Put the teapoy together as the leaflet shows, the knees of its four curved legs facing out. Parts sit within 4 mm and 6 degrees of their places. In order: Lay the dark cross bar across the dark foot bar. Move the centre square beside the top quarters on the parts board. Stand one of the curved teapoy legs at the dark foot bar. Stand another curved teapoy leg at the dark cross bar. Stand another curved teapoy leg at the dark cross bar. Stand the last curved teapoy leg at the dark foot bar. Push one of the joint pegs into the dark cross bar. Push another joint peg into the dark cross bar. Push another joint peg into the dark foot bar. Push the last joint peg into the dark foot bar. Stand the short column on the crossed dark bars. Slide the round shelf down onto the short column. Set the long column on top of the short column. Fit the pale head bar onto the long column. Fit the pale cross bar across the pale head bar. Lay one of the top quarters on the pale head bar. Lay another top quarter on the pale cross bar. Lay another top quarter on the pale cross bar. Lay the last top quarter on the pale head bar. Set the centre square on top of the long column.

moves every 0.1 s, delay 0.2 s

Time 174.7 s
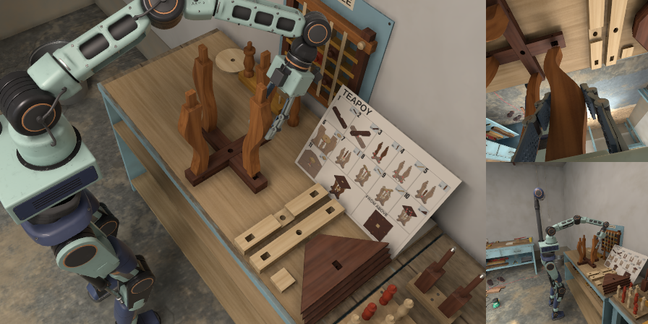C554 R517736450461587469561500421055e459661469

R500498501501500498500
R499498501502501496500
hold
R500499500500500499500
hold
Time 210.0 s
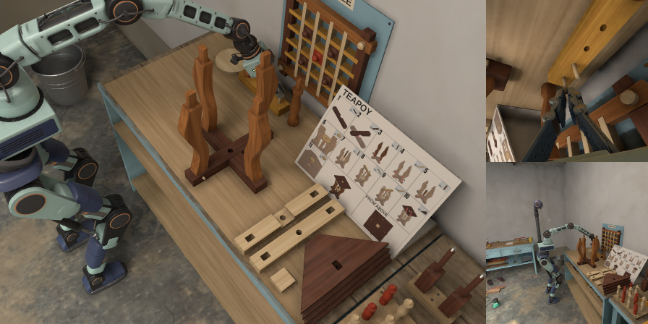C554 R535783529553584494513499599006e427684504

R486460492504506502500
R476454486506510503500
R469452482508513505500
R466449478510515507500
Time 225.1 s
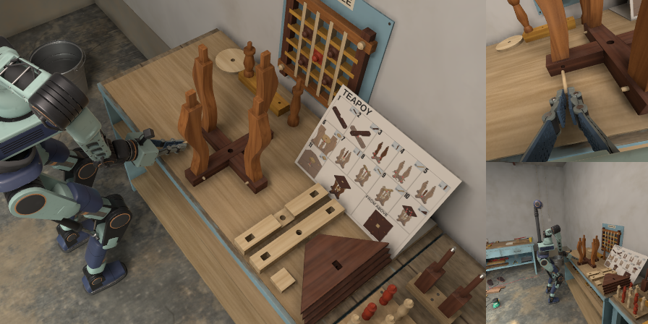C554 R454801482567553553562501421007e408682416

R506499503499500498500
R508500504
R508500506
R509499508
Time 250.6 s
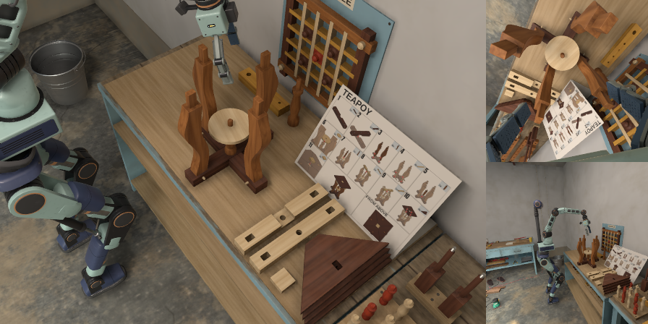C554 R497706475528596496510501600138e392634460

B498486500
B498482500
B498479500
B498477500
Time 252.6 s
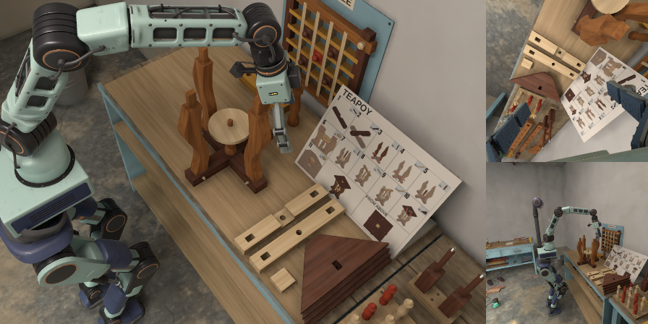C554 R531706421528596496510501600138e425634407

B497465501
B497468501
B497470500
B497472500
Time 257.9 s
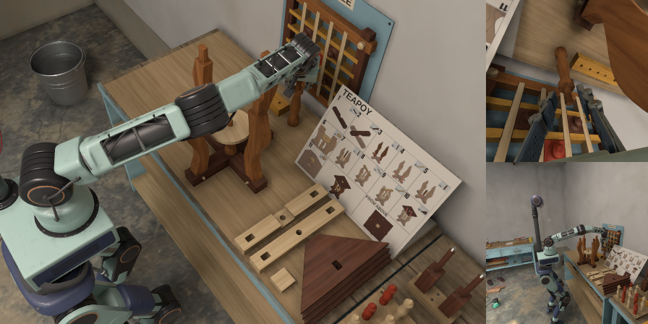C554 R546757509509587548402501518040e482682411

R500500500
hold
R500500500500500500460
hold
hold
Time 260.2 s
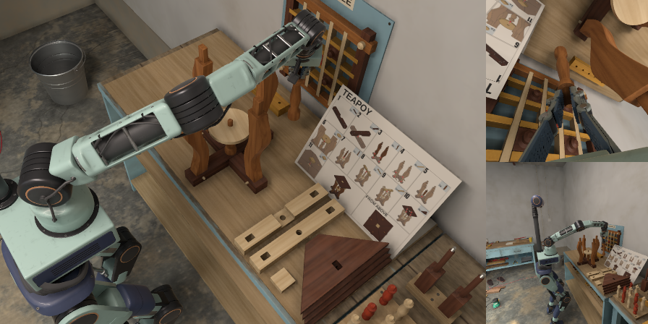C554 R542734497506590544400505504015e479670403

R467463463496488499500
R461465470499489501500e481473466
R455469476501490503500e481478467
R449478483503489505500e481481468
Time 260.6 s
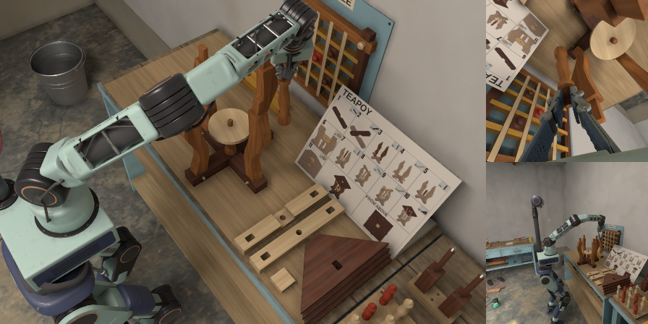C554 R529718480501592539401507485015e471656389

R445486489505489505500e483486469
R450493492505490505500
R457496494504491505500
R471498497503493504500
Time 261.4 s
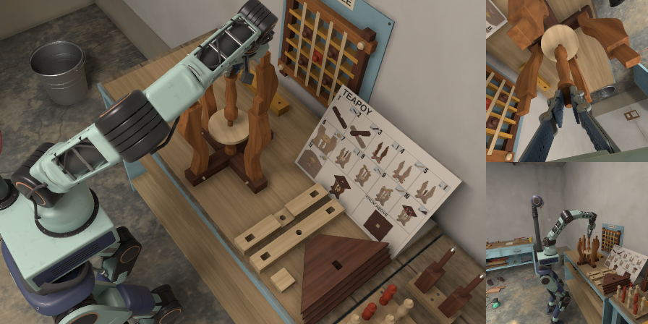C554 R495709472483588545407500463015e459645368

hold
R500501500
R500504499
R500508499
R500510499
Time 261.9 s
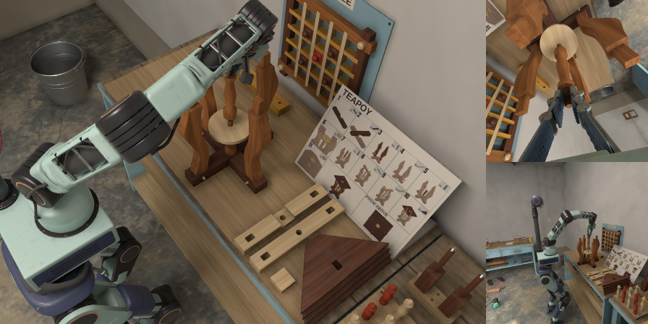C554 R495709472482588545407500463015e459645367

R500510499
R501509499
R501511500
R500513500
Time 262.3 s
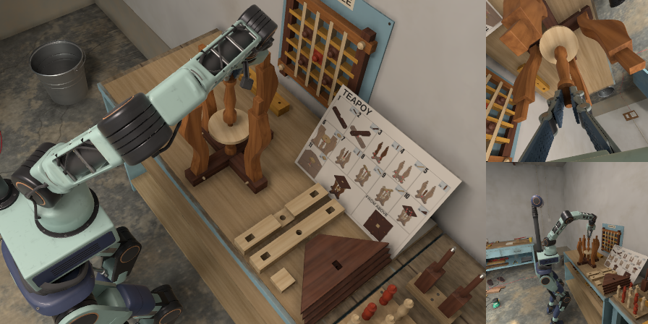C554 R495713472482588545407500463015e460646367

R499512500
R500508500
R500504500
hold
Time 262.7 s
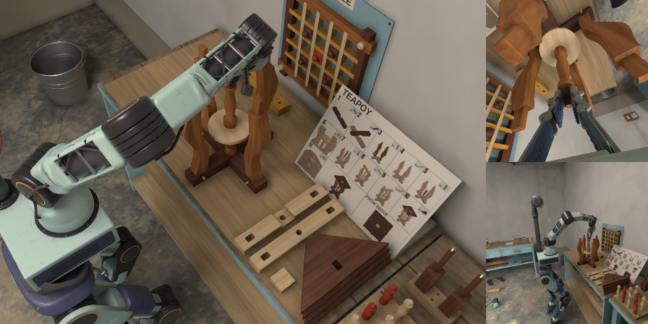C554 R495719472482588545407500463015e461648366

hold
R500501500499499500521
R500500500
R500500500500500500500
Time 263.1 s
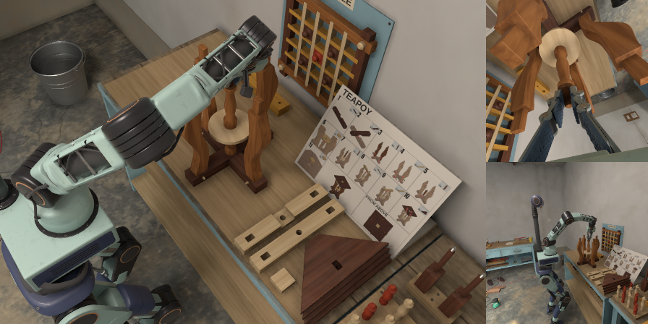C554 R495719472482587545407500463015e461648366

R500499500
hold
hold
hold
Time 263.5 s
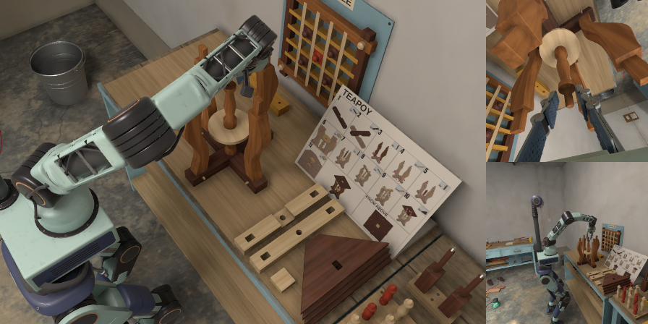C554 R496719472482588545407500462036e461648367

R500495498
R501490497
R503482494
R504476491500500500524
R500477484498502501500
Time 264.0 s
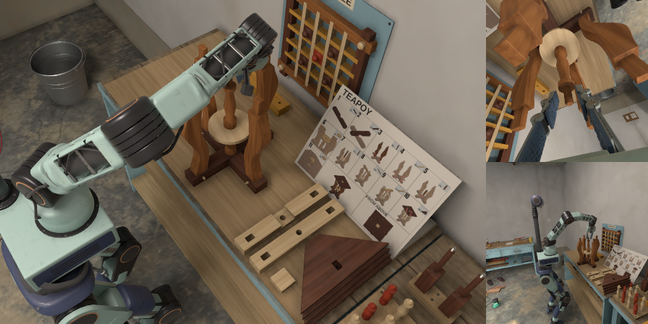C554 R496717471482588545407500462036e460647366

R496483477497505502500
R491498465494509503500
R489513456492512505500e475487480
R494527453490514505500e479491483
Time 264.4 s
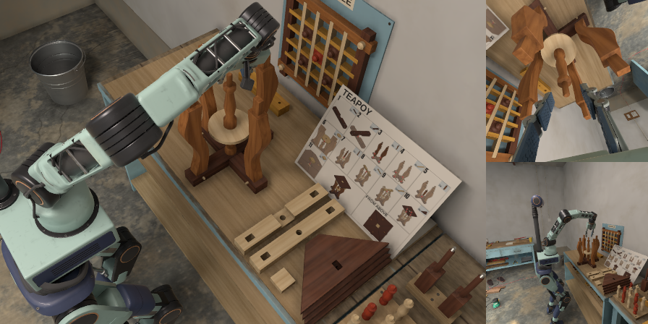C554 R496708465483588543406498466060e455643364

R502537455490514504500
R510545459490514503500
R517547464491514502500
R522549469492515501500
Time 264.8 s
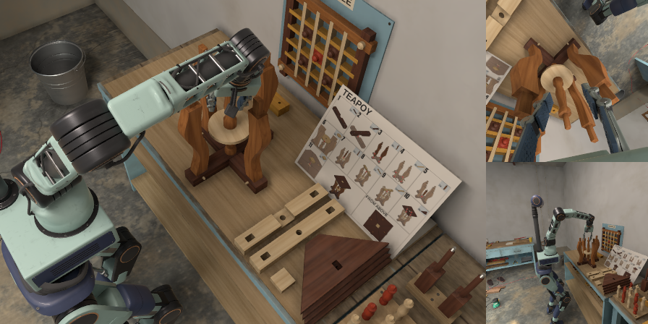C554 R493718445485593535402489487060e445639356

R525552473492517500500
R527553475492519499500e517510505
R528552477493520499500
R529552479492523499500
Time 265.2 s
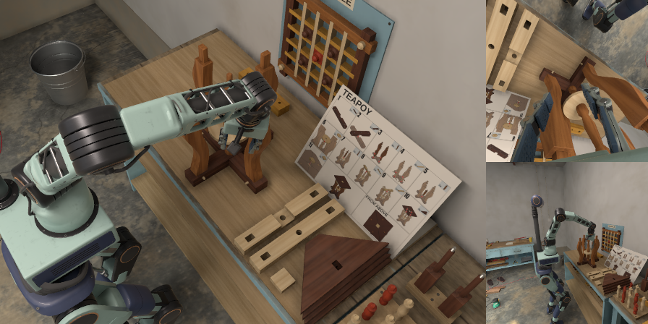C554 R502740431490596527402486511060e448641357

R529553480491525499500
R528553480490526500500
R525551480489527500500
R522545482489525500500e524519527
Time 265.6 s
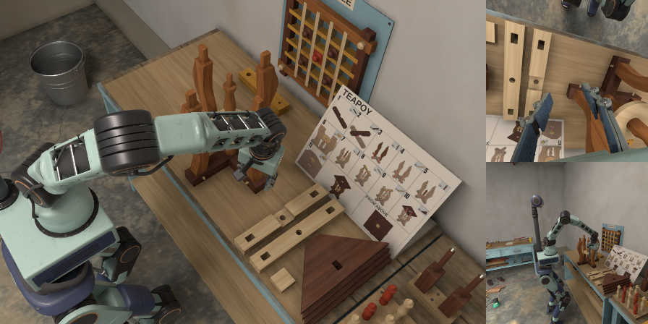C554 R514763421497598518411489545060e459647361

R518536486490520500500e520518523
R512525490493514499500e514513518
R507516494495509499500
R503507497
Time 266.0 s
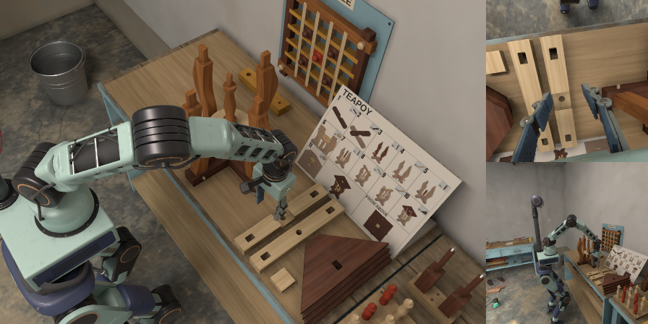C554 R524782413499600504433496574060e470656371

hold
hold
hold
R500505501
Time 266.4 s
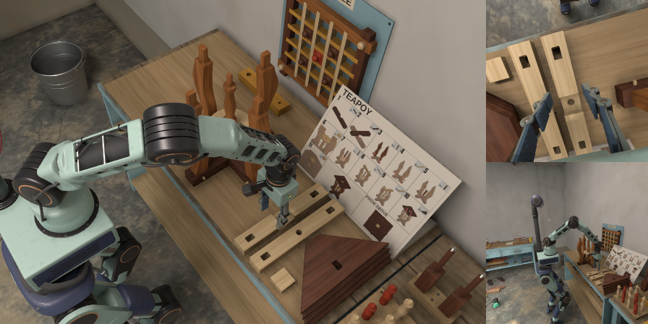C554 R525786411500600500439500579060e472658374

R500511501
R501517500
R501521500500500499500
R500521501
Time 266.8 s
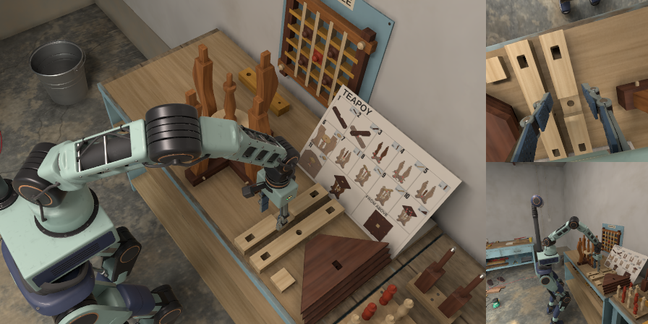C554 R526789411500600500439500579060e473659375

R499518501
R500514499
R500510500
R500506500
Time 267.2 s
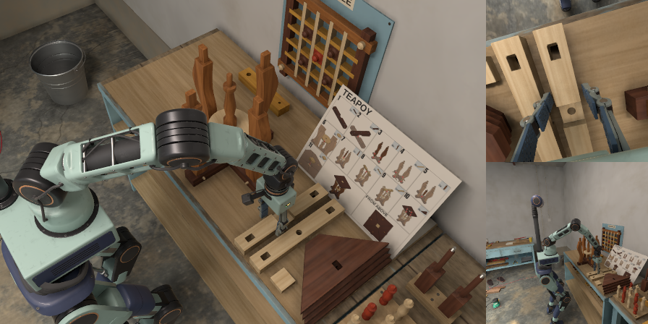C554 R526797412501600500439500579060e476664377

hold
hold
R500500500499500500460
R500500500499500500460
R500499500500500500460
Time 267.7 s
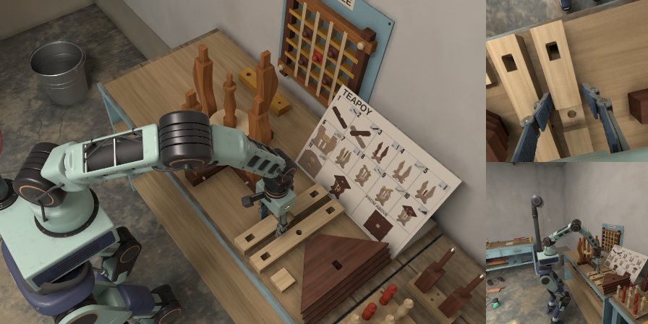C554 R526800412501600500439500579060e477666377

R500499500500500500460
R500499500500500500490
R500500500500500500490
R500500500500500500490
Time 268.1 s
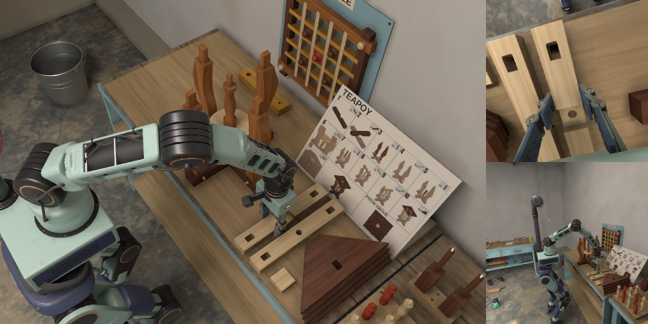C554 R526800411501600499439501579048e477666378

hold
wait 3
R500495500
R500490500
R500481500
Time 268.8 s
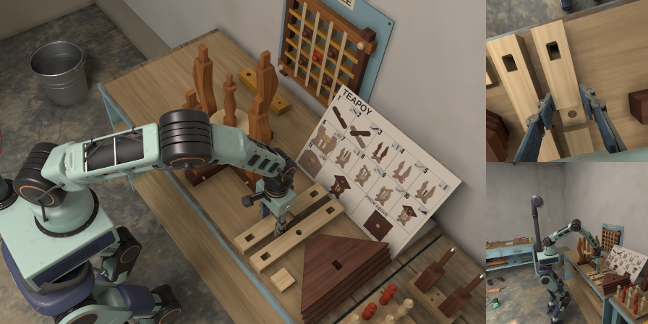C554 R526800411501600499439501579047e477666378

R499473501501501500500
R497465503500505500500e486480497
R494459506498510501500e484476502
R490453508496517502500
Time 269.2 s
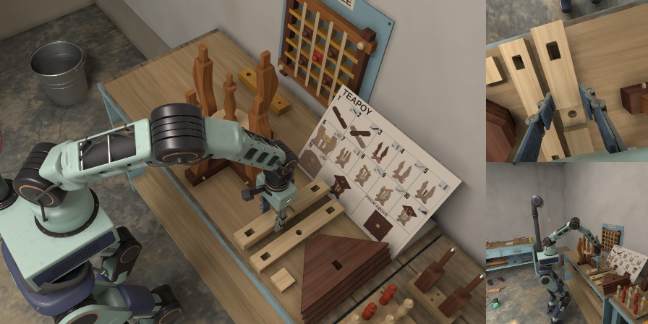C554 R525791412500600500440501580047e474661377

R486445512495523503500
R484441512494525503500
R485439511494524502500
R487440510495522502500
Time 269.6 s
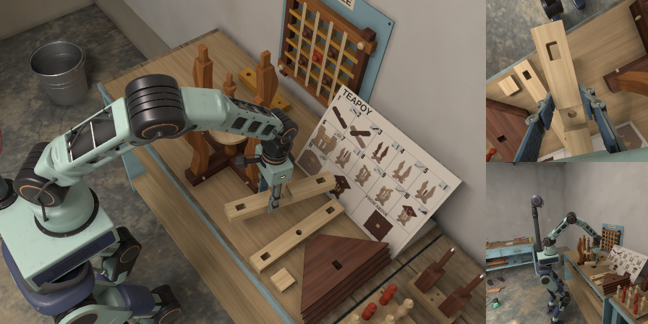C554 R520769416497600494465505594047e466649381

R487438510496521501500e474480508
R487439512496520501500
R487441514497519500500
R487442518498518499500
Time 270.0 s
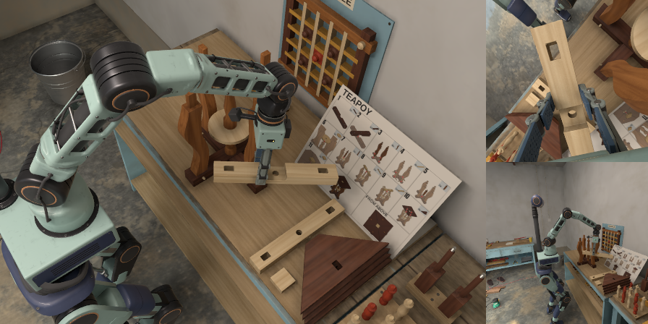C554 R514743420492599489498511599047e453637387

R486442521498518499500
R485446526498518498500
R484451531499519498500
R482456538501519497500
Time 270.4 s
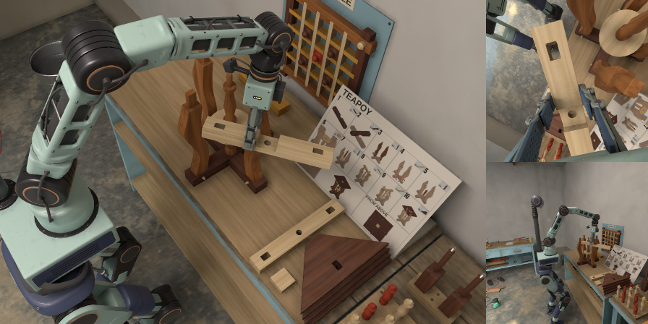C554 R509720427490599488522514597047e443631392

R481461543502519496500
R481471548502519496500e494498512
R481481553502518496500e498501513
R481494556502517496500
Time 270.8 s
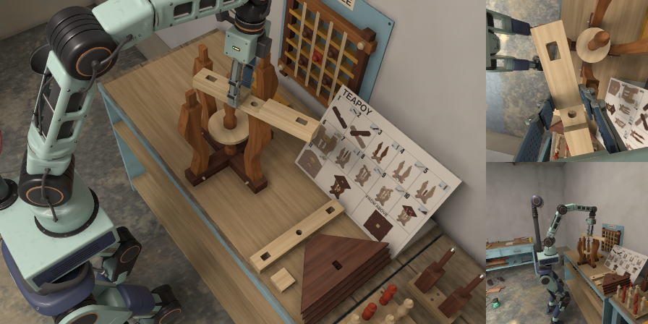C554 R500699446492599493553510584047e437628397

R481504556503515495500
R482511553503513495500
R485514546503510496500
R490512532503507498500
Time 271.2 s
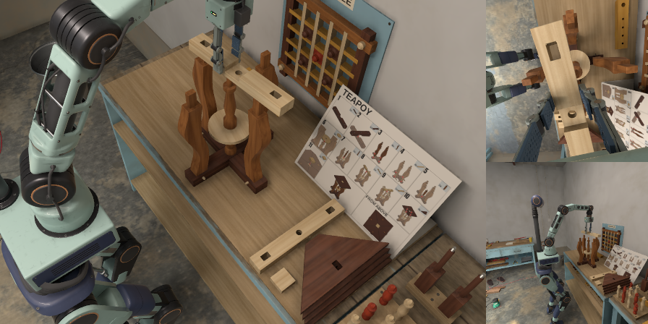C554 R492698470497600497573504569047e437629405

R494508519502504499500
R498503508501502499500
hold
hold
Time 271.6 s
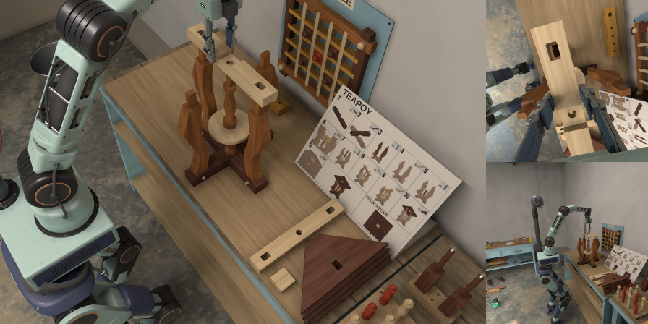C554 R488702483500600500579500562047e438631411

hold
R500502500
R500504500
R500507500
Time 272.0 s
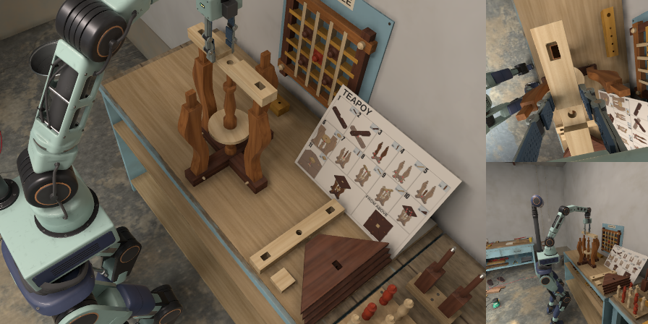C554 R488702483500600501579499561047e438631411

R500509500
R500509500
R500509500
R500510499
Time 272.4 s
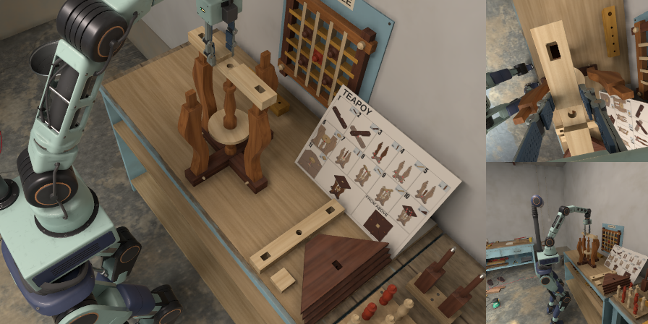C554 R488705483500600501579499561047e438632411

R500513500
R501515500
R500515500e504502498
R500515500
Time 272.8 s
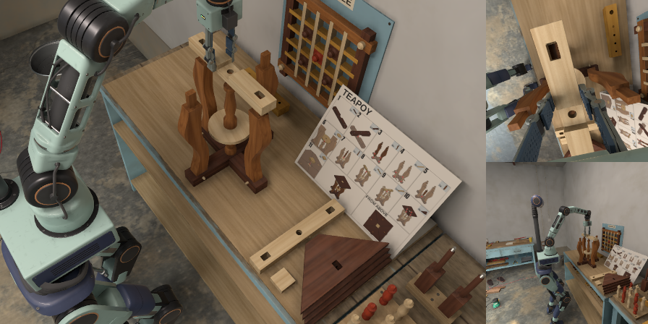C554 R488711483500600501579499561047e438632412

R500514500
R500511500
R500507500
hold
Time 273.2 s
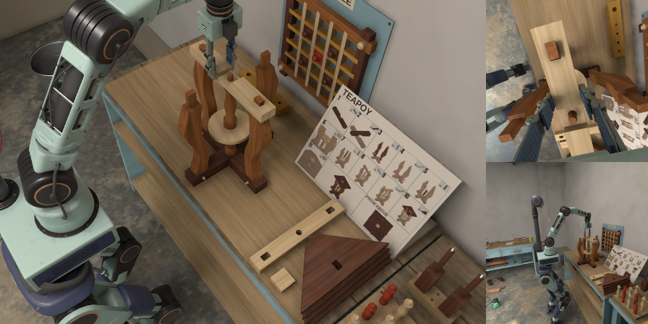C554 R488718483500600501579500561047e440633412

hold
hold
R500501499500500500516
R500499499
hold
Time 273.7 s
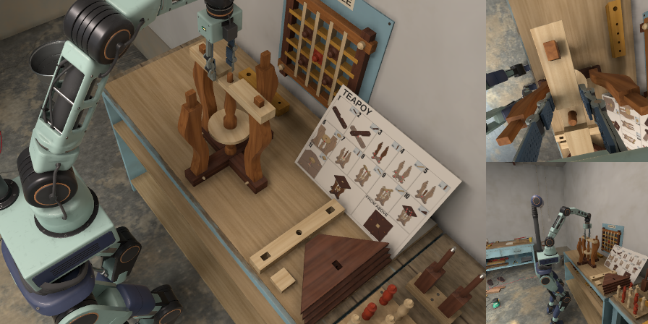C554 R488719483500600501579500561047e440633412

hold
hold
R500495500
R500489500
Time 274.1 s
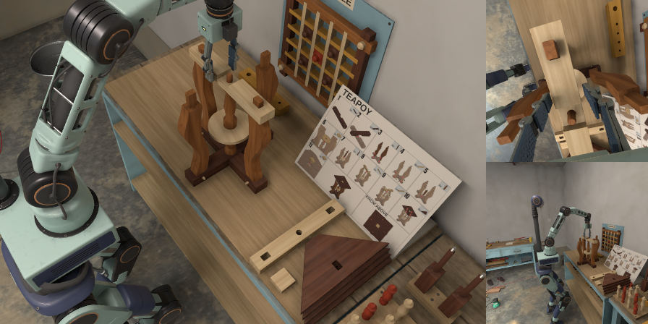C554 R488719483500600501579500561063e440633412

R500480500
R501474498500500500497
R506472490501503499500
R513475479501508499500
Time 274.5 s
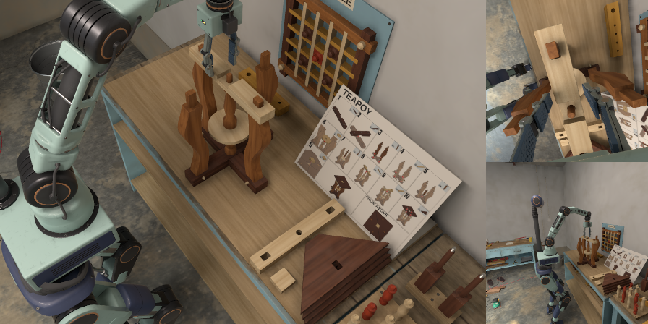C554 R488712483500600501579499561063e439632411

R521481464502513499500
R527487453502516499500
R530493446502518499500
R532499446502519499500
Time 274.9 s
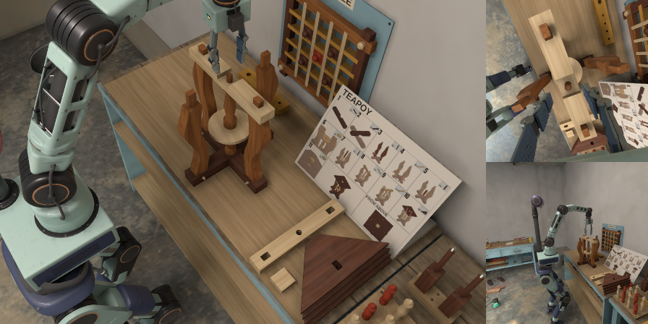C554 R495703471502600503587497549060e435629406

R532509448501519500500
R531518450500519500500e507501486
R531528454499519501500
R531535458499519501500
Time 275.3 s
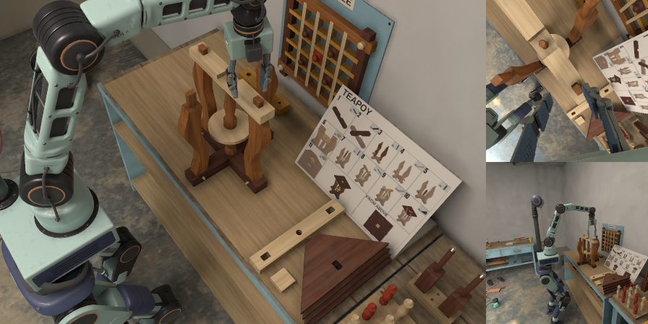C554 R506703451504600505596495526060e432626398

R530541466499518502500
R529546470498518503500
R530550475498519503500
R529552480498519503500
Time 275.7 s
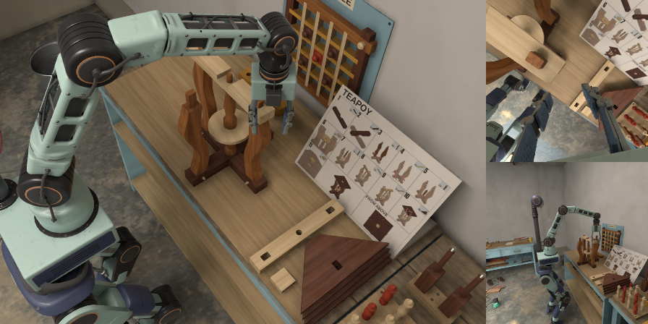C554 R521720431502600503600498495060e440630395

R528553484497519502500e537528503
R529556486497520502500
R528556487498521501500
R527556488499521500500
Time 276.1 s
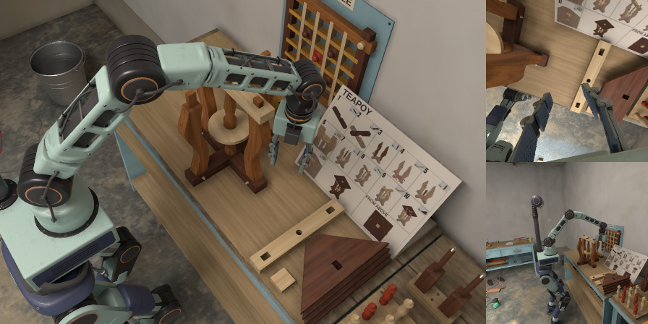C554 R534743422497600500594503466060e457641395

R527556487499521499500
R527556487499520497500
R524553488499519496500
R520545489500517496500e517529499
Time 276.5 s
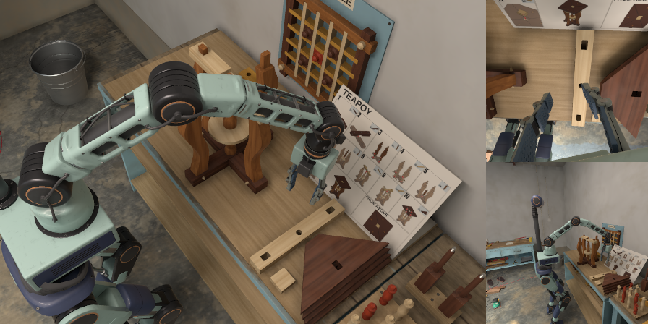C554 R546767416495600500578504438060e472657397

R514531492500512497500e511520497
R509519495500508498500
R504507499500504498500
R501502500
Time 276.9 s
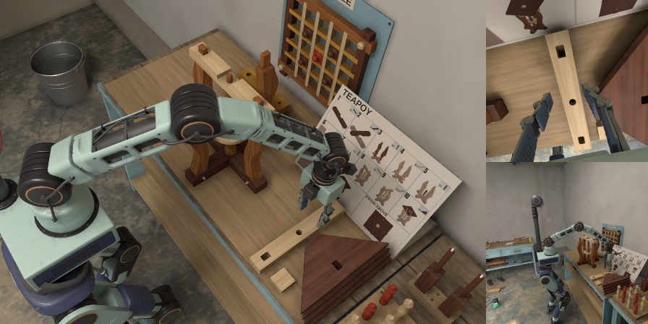C554 R553784411498600500564501423060e480671397

hold
hold
R500505500
R500510501500499499500
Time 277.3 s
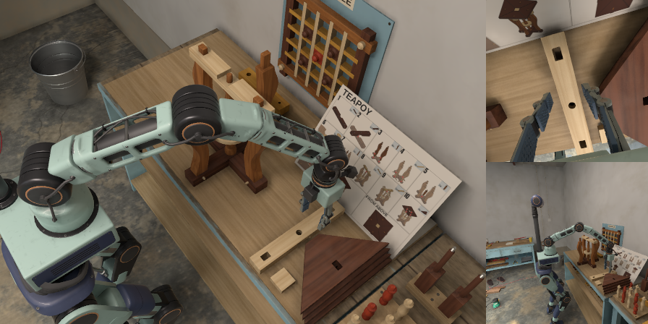C554 R554786411500600500561500421060e481672397

R501517501
R501521501
R500521500500500499500
R500518500
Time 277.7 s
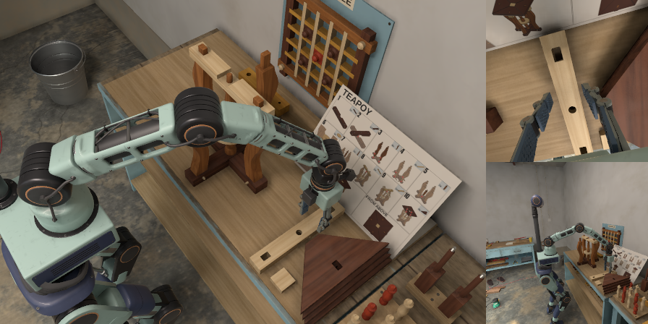C554 R554791411501600500562500421060e482674398

R500513500
R500510500
R500506500
R500502500
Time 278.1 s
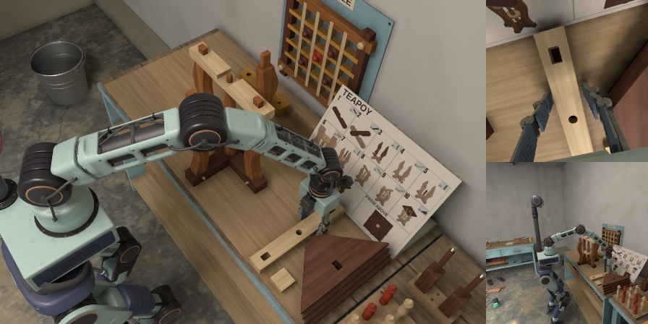C554 R555799411501600500561499421060e483678398

hold
R500500500500500500460
R500500500500500500460
R500500500500500500460
R500500500500500500460
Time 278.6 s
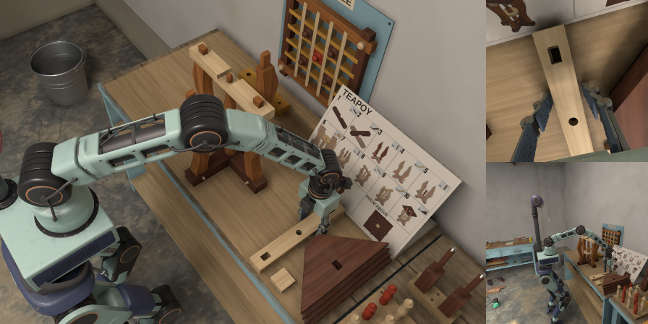C554 R555800411502600500562499421060e484679399

R500500500500500500490
R500500500500500500490
R500500500500500500490
hold
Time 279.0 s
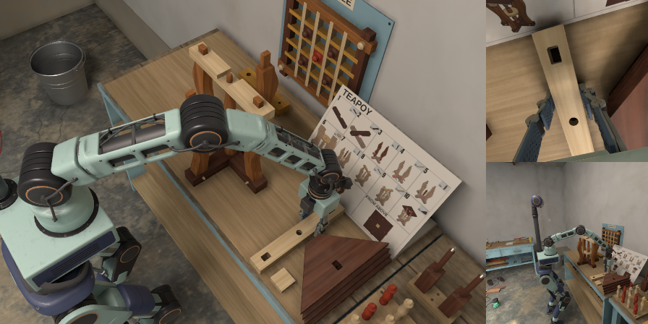C554 R555800411502600500561499421048e484679399

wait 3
R500495500
R500489500
R500479500
R498472500499499500500
R493464500498494501500e489476499
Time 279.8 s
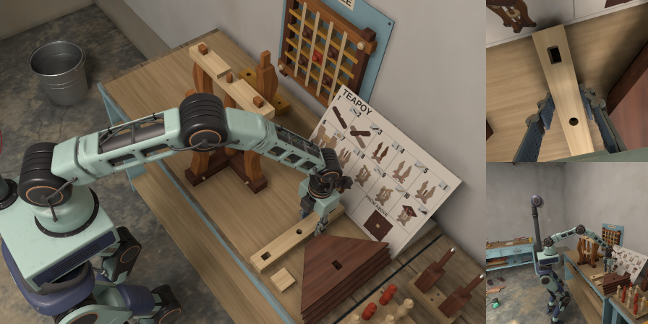C554 R555798411502600500561499421047e483678398

R486458499495488502500e485470501
R477452498492480503500e478463506
R469447498489473503500e471457509
R465445495488469504500e467457506
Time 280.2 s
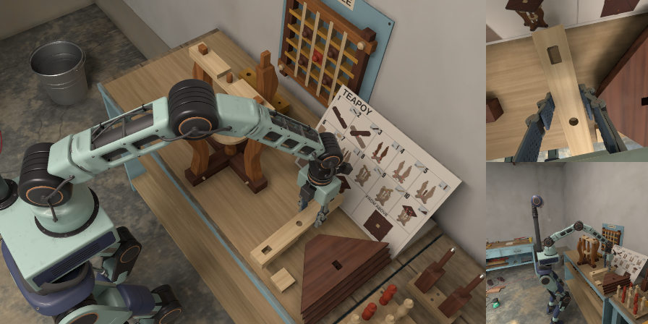C554 R551783411501600497568497427047e478667398

R463445493488466506500
R463445491490463507500
R464446492491461508500
R466445495493459509500
